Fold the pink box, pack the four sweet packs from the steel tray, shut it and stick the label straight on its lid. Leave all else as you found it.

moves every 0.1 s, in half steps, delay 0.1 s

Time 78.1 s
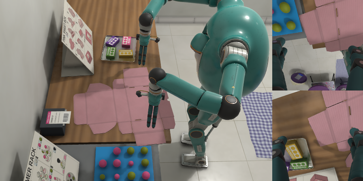C547 R525785591501600501484501401126t500425646i512574647m488574647e559725656 L534775476500600500515500599126t500575645i512426647m488426647e599717438

hold
B497502502
B488508508
B476515517
B464522524
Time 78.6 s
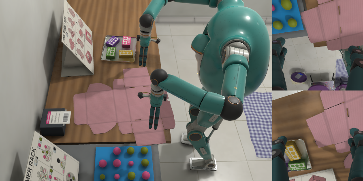C547 R529786585501600500486500401126t500425646i512574647m488574647e561725651 L540775470500600500512500599126t500575645i512426647m488426647e606717433

B456527529
B451530532
B450530534
B452529533
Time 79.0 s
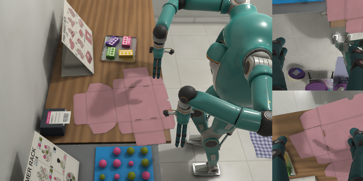C547 R548785559501600501496501400126t500425646i512574647m488574647e573725628 L570775445500600501503499600126t500575645i512426647m488426647e639717416

B457526529
B464521524
B475515517
B487508509
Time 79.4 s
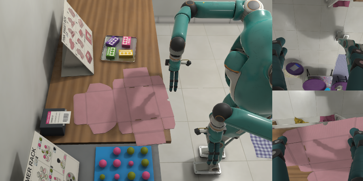C547 R565785540500600501504501400126t500425646i512574647m488574647e584725611 L596775429499600501495499600126t500575645i512426647m488426647e666717405

hold
hold
hold
hold
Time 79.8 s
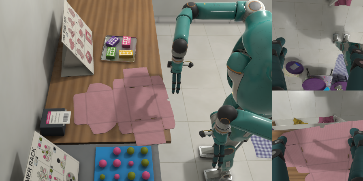C547 R564786540501600501504501400126t500425646i512574647m488574647e585725611 L596775429500600500495500600126t500575645i512426647m488426647e667717405

hold
hold
hold
hold
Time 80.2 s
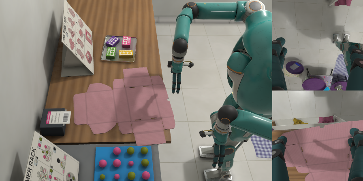C547 R565785540501600501504501400126t500425646i512574647m488574647e585725611 L596775428500600500495500600126t500575645i512426647m488426647e667717405

hold
hold
R496500499500500502500
R486500497497502505500
R475500495496506511500
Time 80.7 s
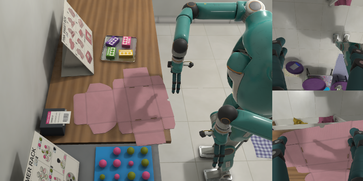C547 R564786539499600500504500400126t500425646i512574647m488574647e585725611 L596775428500600501495499600126t500575645i512426647m488426647e667717405

R460500494492508517500
R446498493489508522500e500492508
R433494490486510528500e500488510
R418486490483510533500e500488510
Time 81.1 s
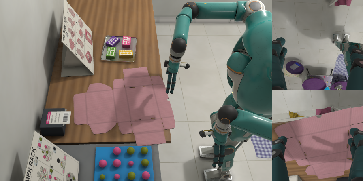C547 R554785538485599494498494400126t500425646i512574647m488574647e585724612 L596775428500600501495499600126t500575645i512426647m488426647e667717405

R410480490482508539500e502488513
R402468490479506543500e501486515
R398456489478504547500e501486515
R396446489477500551500e503488517
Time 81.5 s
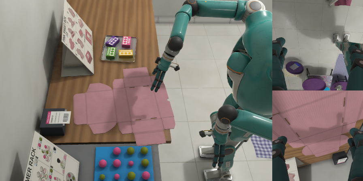C547 R533780535457588482496478402126t500425646i512574647m488574647e585721615 L596775428500600500495500600126t500575645i512426647m488426647e667717405

R400432490475494554500e504484519
R408422489477488554500e504484521
R421414488479482555500e504484521
R438412485481474553500e503484523
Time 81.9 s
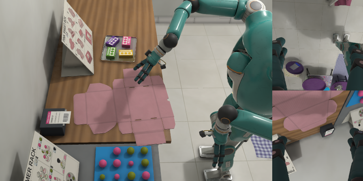C547 R511764532428560465514463408126t500425646i512574647m488574647e586718619 L596775428500600500495500600126t500575645i512426647m488426647e667717405

R456412485488466551500e505482524
R479424483495460546500e506484522
R497436483499456543500e508482522
R515458487507452536500e507484524
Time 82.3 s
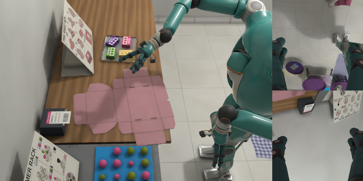C547 R503745527425529441550467420126t500425646i512574647m488574647e587713623 L596775428500600500495499600126t500575645i512426647m488426647e667717405

R528480493517450528500e507486524
R536500501526448524500
R538506504534448523500e508476512
R535508507542452523500e504470501
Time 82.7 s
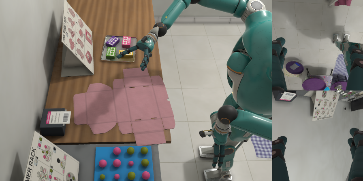C547 R509741526446525419582491443126t500425646i512574647m488574647e589709628 L596775428500600501495499600126t500575645i512426647m488426647e667717405

R528506514551456523500e504466493
R519512528555460521500e504466489
R511516545558466518500e505464487
R504520560560472514500e504466489
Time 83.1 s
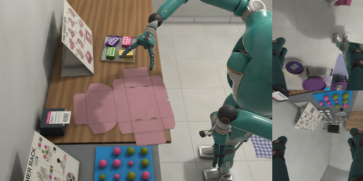C547 R515744531467549419594522475126t500425646i512574647m488574647e590701626 L596775428500600501495499600126t500575645i512426647m488426647e667717405

R495516573561480512500e504468489
R489512585560488508500e504470489
R484502591556494505500e506470489
R483500593554498505500e504474489
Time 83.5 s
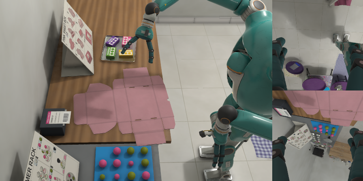C547 R514747548471578444593536501126t500425646i512574647m488574647e591695624 L596775428500600500495500600126t500575645i512426647m488426647e667717405

R484492591548502504500e506476491
R487482585542504502500e506478491
R490482578538506502500e506482491
R491482565532506502500e504484493
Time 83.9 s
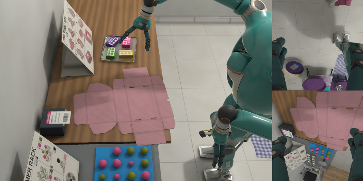C547 R510745568468591474593536513126t500425646i512574647m488574647e592690623 L596775428500600500495500600126t500575645i512426647m488426647e667717405

R493482554526506501500e503488495
R496486542520506500500e501492496
R496486528514504501500e503492496
R499494516e500498498
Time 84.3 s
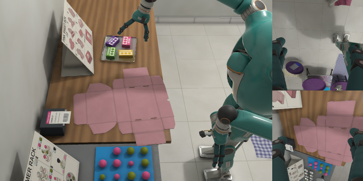C547 R509742580467594492593534515126t500425646i512574647m488574647e592688622 L596775428500600501495499600126t500575645i512426647m488426647e667717405

R499496504502502500500
hold
R500504498500500500500
hold
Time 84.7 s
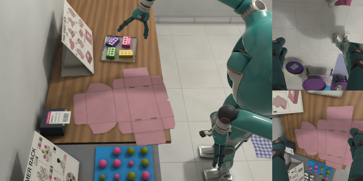C547 R509741581466594495593534515126t500425646i512574647m488574647e593688622 L596775428500600500495500600126t500575645i512426647m488426647e667717405

hold
L498500500500498500500
L496502501502496500500
L491504504504494501500
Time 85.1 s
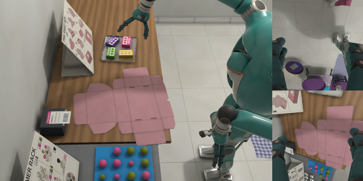C547 R509741581466594494593534515126t500425646i512574647m488574647e593688622 L596775428500600501493499600126t500575645i512426647m488426647e667717405

L488506508506490501500
L484508509506484501500e492506500
L477508512508482502500e485508501
L473508513510480502500e479516502
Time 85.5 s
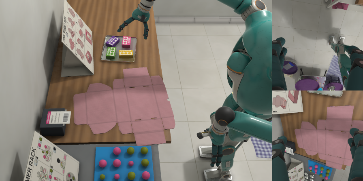C547 R509741581466594494593534515126t500425646i512574647m488574647e593688621 L592777431498600506483494598126t500575645i512426647m488426647e664720405

L470512516510478500500e477520501
L465510521510474500500e471514504
L460508527512472500500e468512506
L459510530513472498500e464514507
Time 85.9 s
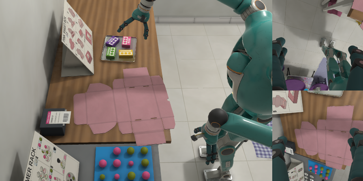C547 R509741581466594494593534515126t500425646i512574647m488574647e593688622 L584779435496599514464486592126t500575645i512426647m488426647e658723406

L454512534513470498500e462514509
L447506538513470498500e452510513
L447502542511470496500e448506516
L446504546509468494500e445502517
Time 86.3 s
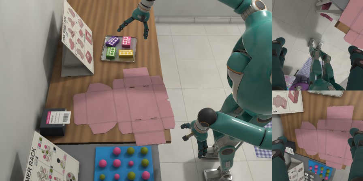C547 R509741581466594494593534515126t500425646i512574647m488574647e593688622 L573781444495597522444479580126t500575645i512426647m488426647e647726408

L443500548509468496500e445496521
L443494550507468495500e444490523
L441488549505468495500e441482527
L443490550503468495500e441480531
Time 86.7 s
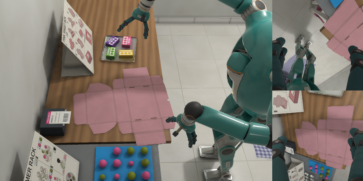C547 R509742581466594494593534515126t500425646i512574647m488574647e592688622 L561780455494596526425479563126t500575645i512426647m488426647e634724414

L441480549501468496500e444472534
L444474546499468496500e445464538
L447474542496468497500e447460538
L448468536494468499500e453456539
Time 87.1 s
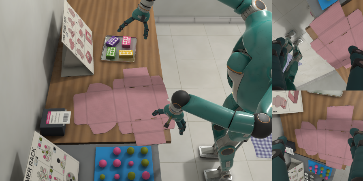C547 R509741581466594494593534515126t500425646i512574647m488574647e593688622 L548775465491597523411481543126t500575645i512426647m488426647e622716422

L449464532494468501500e459454541
L449456528493468505500e465448542
L454456523491470504500e469446541
L458454518491470506500e476448540
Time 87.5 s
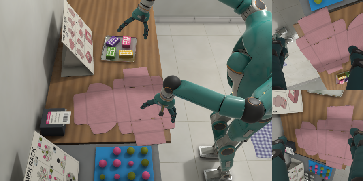C547 R509741581466594494593534515126t500425646i512574647m488574647e593688622 L536766471485598515404482521126t500575645i512426647m488426647e613705431

L458450514492470509500e482450537
L461442510494472511500e489446536
L468452506494474509500e489452534
L471450502494476511500e494456529
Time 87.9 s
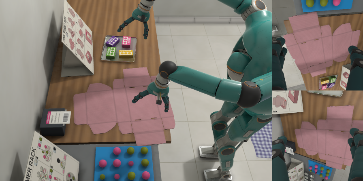C547 R509742581466594494593534515126t500425646i512574647m488574647e593688621 L528755472476597505403476501126t500575645i512426647m488426647e610694439

L473452503494480511500e496462528
L478454500494482509500e499464526
L484462501496484507500e500470522
L486470499496488507500e501478515
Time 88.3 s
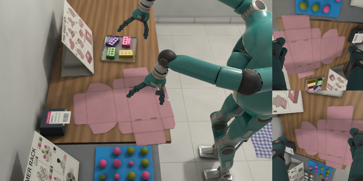C547 R509742581466594494593534515126t500425646i512574647m488574647e593688621 L522745472469595497406469489126t500575645i512426647m488426647e609687445

L490476498497492505500e502482511
L494486499499494504500
L496490499
hold
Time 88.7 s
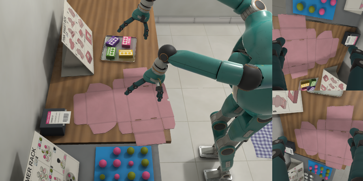C547 R509742581466594494593534515126t500425646i512574647m488574647e592688622 L521741472466594495407466485126t500575645i512426647m488426647e610684446

hold
hold
R498508500 L500508502
R498526500500500498500e486520507 L498526502498500498500e487524491
R496544501501500496500e475538521 L496544499499500496500e478546479
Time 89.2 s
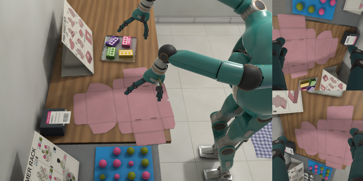C547 R508742581466594494593534515126t500425646i512574647m488574647e592690622 L521742472466594495407466485126t500575645i512426647m488426647e609686446

R495558503501500496500e469550532 L495556497e474560468
R496548499e472550535 L496548499500500500500e481560465
R500540498e479550532 L502542500e484562468
R504538501500500500500e481550525 L504538499e487560473
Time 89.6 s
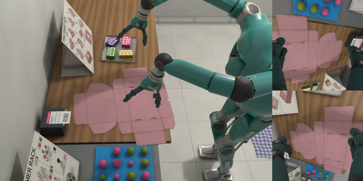C547 R508756581469595495594532515126t500425646i512574647m488574647e585702629 L520755472469595494406469485126t500575645i512426647m488426647e604700439

R502530500e486544520 L502530498e490552480
R500528500e487542516 L500528500e491548484
R500528500e489544516 L500528500e491550486
R500532500500500502500e489550516 L500532500e493552486
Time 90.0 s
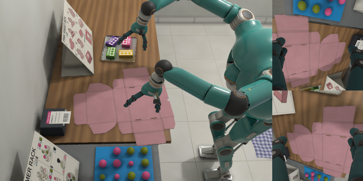C547 R508763581469595495594532515126t500425646i512574647m488574647e582712633 L520763472468595495406468485126t500575645i512426647m488426647e602712434

R500530500e491548514 L500530500e492552488
R502532500e489550512 L502532500500500502500e492556488
R502530500e490550510 L502532500e492556490
R500530500e490550508 L502532500e493552493
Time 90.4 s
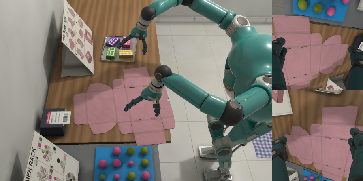C547 R508770581468595494593533515126t500425646i512574647m488574647e580723636 L520770472468594494407467485126t500575645i512426647m488426647e600724432

R500534500e490554508 L500534500e493556493
R500534500500500502500e492554509 L500534500e491558492
R500534498e493550507 L500534500e493556493
R502534498e491552504 L500534498500500502500e493556493
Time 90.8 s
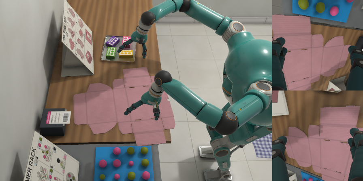C547 R508778581467594494593533515126t500425646i512574647m488574647e578735638 L521777472468594495407467485126t500575645i512426647m488426647e598736430

R500532500e491554504 L500532498e493556494
R500526500e491552504 L500526500e492554498
R500516500e493542503 L500516500e490546500
R502504500500500502500e496524501 L502504500e494526499
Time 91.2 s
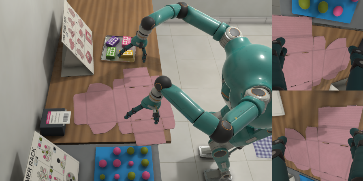C547 R508784581467594494593534515126t500425646i512574647m488574647e576746638 L521784472467594494407466485126t500575645i512426647m488426647e596748430

R502500500 Le500508498
hold
hold
L498504500500500500500
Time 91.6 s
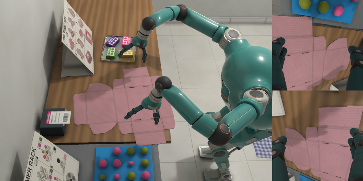C547 R509784581466594494593535515126t500425646i512574647m488574647e576747639 L521783472467594495407466485126t500575645i512426647m488426647e596749430

hold
hold
hold
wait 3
R492506498t500505500i500495500m500495500 L492506500t500495500i500505500m500505500
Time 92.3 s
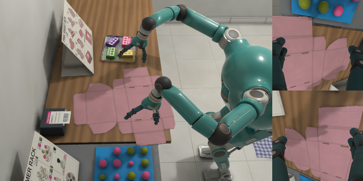C547 R509784581466594494593534515126t500425646i512574647m488574647e576747639 L521784472467594495407466485126t500575645i512426647m488426647e596749430

R484512497t500512500i500488500m500488500 L484512499t500488500i500512500m500512500
R480516498 L480516496t500488500i500512500m500512500
R480516498t500510499i500489499m500489499 L480514496t500490500i500511500m500511500
R480514496t500507500i500489500m500489500 L482514498t500493500i500504500m500504500
